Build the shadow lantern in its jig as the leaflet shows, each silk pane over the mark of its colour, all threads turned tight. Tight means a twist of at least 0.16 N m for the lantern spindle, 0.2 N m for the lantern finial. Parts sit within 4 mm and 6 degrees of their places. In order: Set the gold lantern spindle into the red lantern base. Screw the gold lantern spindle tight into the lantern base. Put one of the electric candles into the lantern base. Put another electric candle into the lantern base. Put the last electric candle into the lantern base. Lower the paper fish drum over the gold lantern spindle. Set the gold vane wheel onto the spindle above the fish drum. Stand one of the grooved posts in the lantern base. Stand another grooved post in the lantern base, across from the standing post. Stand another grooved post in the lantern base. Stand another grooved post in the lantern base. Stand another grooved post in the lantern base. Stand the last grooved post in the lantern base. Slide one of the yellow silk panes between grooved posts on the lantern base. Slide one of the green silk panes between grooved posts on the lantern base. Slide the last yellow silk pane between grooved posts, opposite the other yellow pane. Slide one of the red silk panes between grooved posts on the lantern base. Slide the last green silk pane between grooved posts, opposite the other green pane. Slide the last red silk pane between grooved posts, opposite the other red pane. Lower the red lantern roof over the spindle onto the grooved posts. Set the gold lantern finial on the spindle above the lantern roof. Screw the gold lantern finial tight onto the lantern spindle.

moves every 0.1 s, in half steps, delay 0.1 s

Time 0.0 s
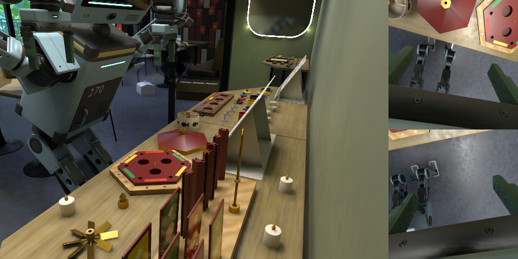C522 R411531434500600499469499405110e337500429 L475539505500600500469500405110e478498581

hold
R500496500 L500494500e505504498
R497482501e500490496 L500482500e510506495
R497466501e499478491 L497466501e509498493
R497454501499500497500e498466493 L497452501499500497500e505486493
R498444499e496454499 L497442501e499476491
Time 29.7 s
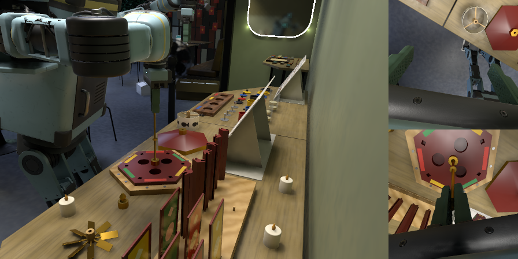C522 R474565450500600500487500599005e460512374 L493524575500600500493500400110e443497627

R499502502498614499500e501496503
R499502502498614499500
R499502502498614499500
R499502502498614499500
R499502502500614500500e502496501
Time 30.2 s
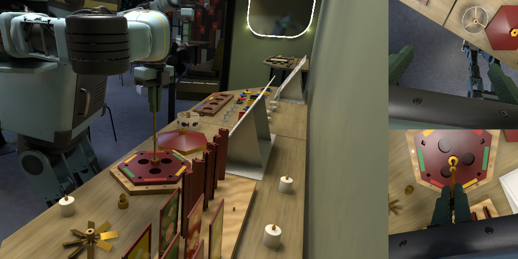C522 R473565450500600500579500561005e460512374 L493524575500600500493500400110e443497627

R501502503500614500500
R501502503498614499500
R500502504498614499500
R501502503498614499500e501498503
R501504503500614500500
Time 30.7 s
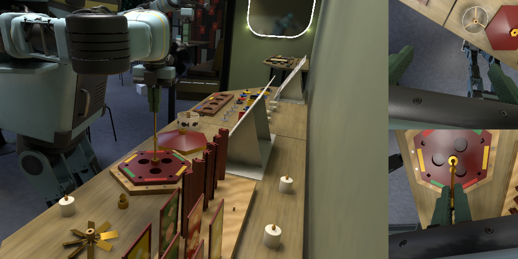C522 R473565450500600500595500470005e461512374 L493524575500600500493500400110e443497627

R501504503500612500500
R501502503500614500500e503496503
R503502503498614499500
R503502503498614499500
R504502501500614500500
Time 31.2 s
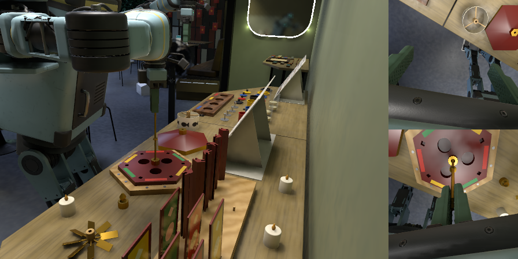C522 R473565450500600500522500402005e461511374 L493524575500600500493500400110e443497627

R502502501500614500500e498496499
R502502501500614500500
R504502501500614500500
R503502499500614500500
R503502499498614499500e500496500
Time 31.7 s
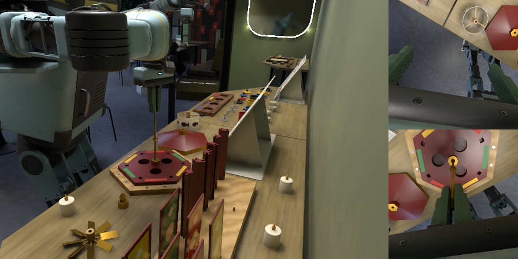C522 R473565450500600501419500441005e460511374 L493524575500600500493500400110e443497627

R503502499498606499500
R503500499500566500500
R503500499500526500500
hold
hold
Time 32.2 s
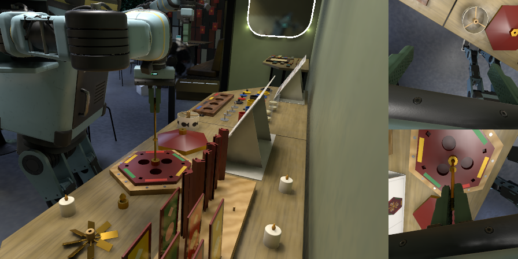C522 R473565450500600500401500489005e460510374 L493524575500600500493500400110e443497627

R501500498500452500510
R501500498500404500509
R500500500499386502500e502498501
R499500502499386502500
R499500502500386500500
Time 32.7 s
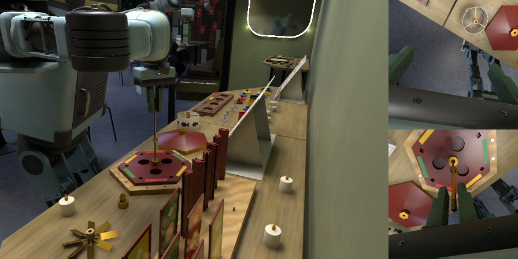C522 R473565450500600500428500430014e460511374 L493524575500600500493500400110e443497627

R500500500502388501500
R501500498501386503500e500498500
R501502498499386502500
R500500500500386500500
R499500502500388500500
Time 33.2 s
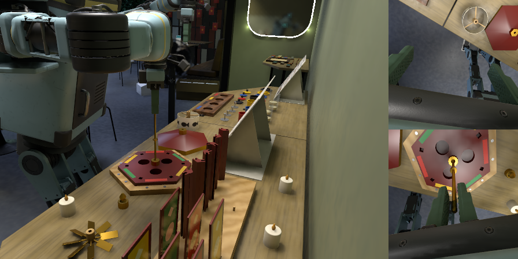C522 R473565450500600500535500406014e461511375 L493524575500600500493500400110e443497627

R500500500500388500500e500498500
R500500500502386501500
R500500500502386501500
R500502500499388502500
R500500500500386500500e501496503
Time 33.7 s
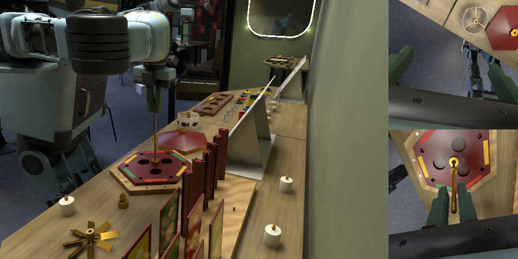C522 R473565450500600500599500484014e461512375 L493524575500600500493500400110e443497627

R500500500500386500500
R500500500500386500500
R500500500500386500500
R500500500500386500500
R500500500500388500500e500496500
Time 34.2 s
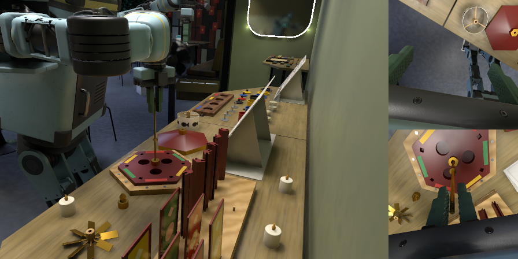C522 R473565450500600500570500571014e461512375 L493524575500600500493500400110e443497627

R500500500499386502500
R500500500499386502500
R500500500502386501500
R500500500502386501500e497500497
R500500500500386500500
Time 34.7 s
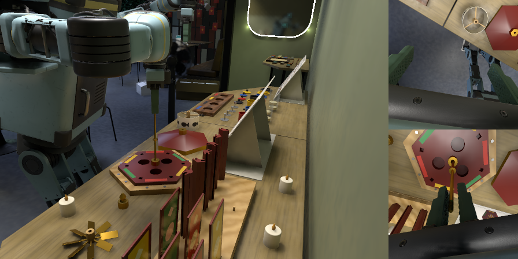C522 R473565450500600500473500596014e461513375 L493524575500600500493500400110e443497627

R502500501500386500500
R500500500499386502500
R501500498499396502500e499498497
R500500500502434501500
hold
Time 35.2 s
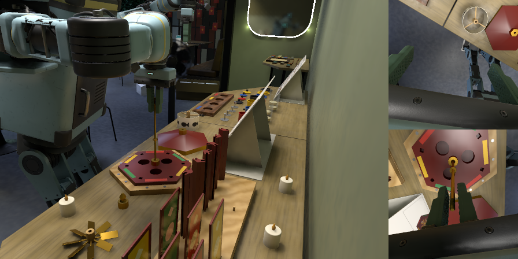C522 R474565450500600500405500530014e461513375 L493524575500600500493500400110e443497627

R500500500500496500500
hold
R500500500500508500486
R500500500500548500500
R500500500500590500500
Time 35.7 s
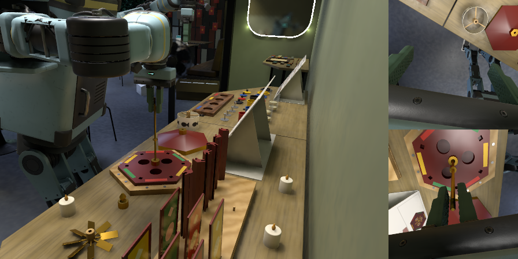C522 R474565450500600500408500539006e460513374 L493524575500600500493500400110e443497627

R500500500500610500500e502496501
R500500500498612499500
R497500501498614499500
R497500501498614499500
R499500502499614497500e500496500
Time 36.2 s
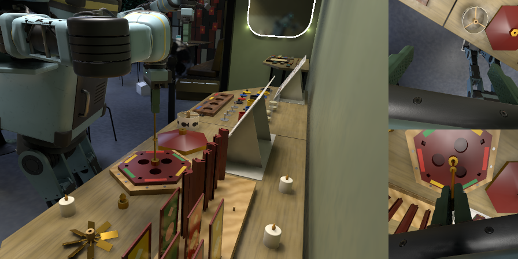C522 R473565450500600500487500599005e461513375 L493524575500600500493500400110e443497627

R500500500499612497500
R500502500498614499500
R499502502498614499500e502496501
R499502502498614499500
R499502502498614499500
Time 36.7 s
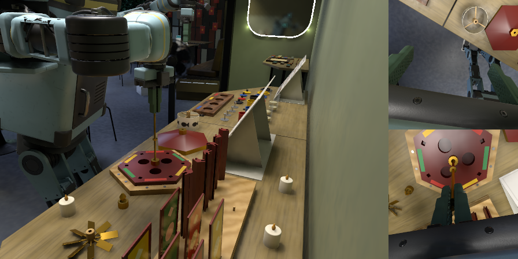C522 R473565450500600500573500569005e460512374 L493524575500600500493500400110e443497627

R501502503498614499500
R501502503498614499500e503496503
R501502503498614499500
R501502503498614499500
R501502503500614500500e502498501
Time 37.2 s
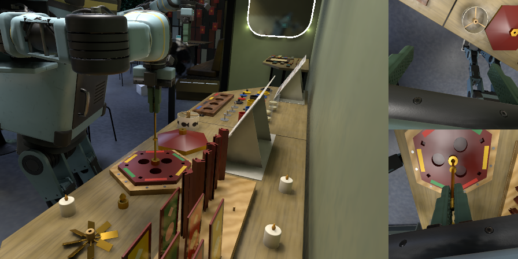C522 R473565450500600500595500470005e460512374 L493524575500600500493500400110e443497627

R501502503500614500500
R501502503498614499500
R503502503498612499500
R504502501500612500500e499494502
R504502501500614500500
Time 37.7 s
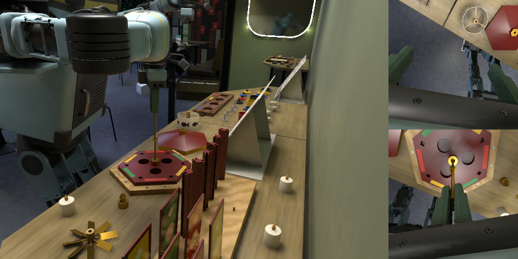C522 R473565450500600500522500402005e461512375 L493524575500600500493500400110e443497627

R504502501498614499500
R504502501498614499500
R504502500498614499500
R503502499498614499500e500494500
R503502499498616499500
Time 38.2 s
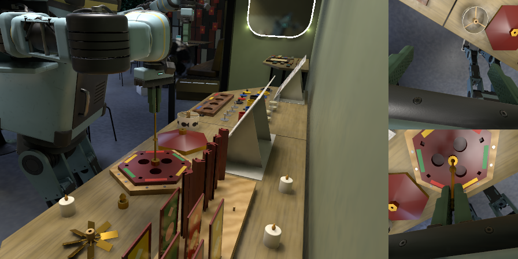C522 R473565450500600500419500441005e460511374 L493524575500600500493500400110e443497627

R503500499498608499500
R503500499498566499500
R503500499498524499500
hold
hold
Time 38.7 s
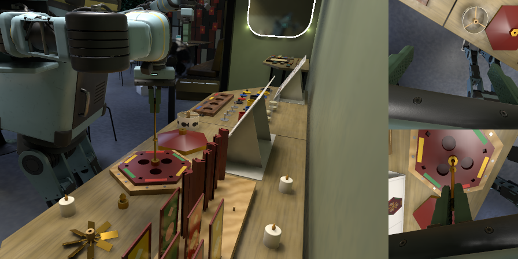C522 R473565450500600501401500488005e460511374 L493524575500600500493500400110e443497627

R503500499500454500510
R503500499500408500509e502496501
R500500500499390502500
R498500499499388502500
R500500500500388500500
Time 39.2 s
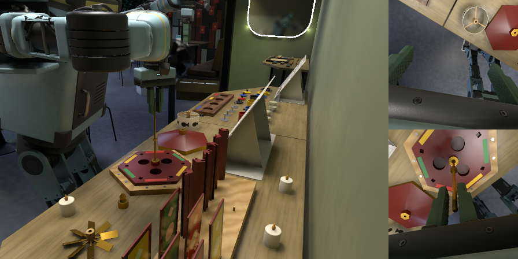C522 R474565450500600500435500424014e461511374 L493524575500600500493500400110e443497627

R500502500500388500500e499498502
R500500500500388500500
R500498500500388500500
R500502500499388502500
R500500500499386502500
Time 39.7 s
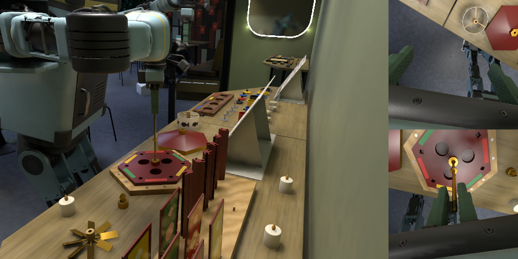C522 R474566450500600500532500405014e461512375 L493524575500600500493500400110e443497627

R500500500501388503500e500498500
R500500500502388501500
R500500500500388500500
R500500500500388500500
R500500500500388500500e500498500
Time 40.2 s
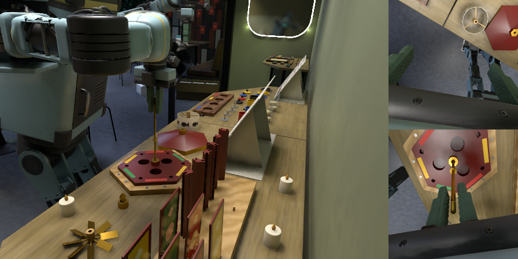C522 R473566450500600500595500470014e461512375 L493524575500600500493500400110e443497627

R500500500500388500500
R500500500500388500500
R500500500499388502500
R500500500499388502500e500498500
R500500500502388501500
